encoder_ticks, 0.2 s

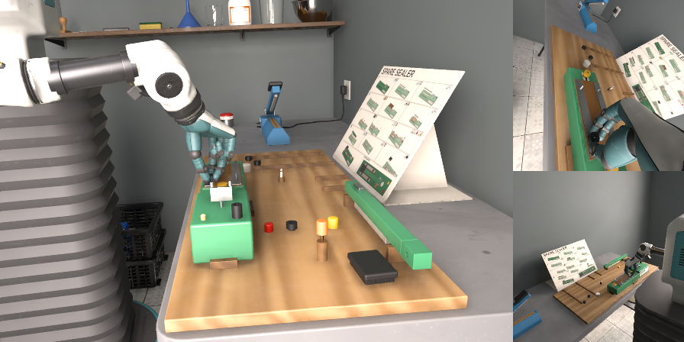R joints -2 42 103 65 -67 -40, 408 -352 92, 0 0 -100, 71 71 0, 8, tips 12 34 123, 24 59 125, 6 56 125, -10 39 61, -21 40 55. Torso joints 397. Base. Camera 377 -1151 315, 15 95 -27, 99 -17 -5
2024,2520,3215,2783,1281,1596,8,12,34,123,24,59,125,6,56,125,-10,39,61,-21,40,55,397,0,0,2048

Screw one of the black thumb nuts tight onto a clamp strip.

1955,2483,3292,2568,1362,1904,0,20,63,111,21,43,118,6,43,118,-10,40,58,-21,40,53,397,0,0,2048
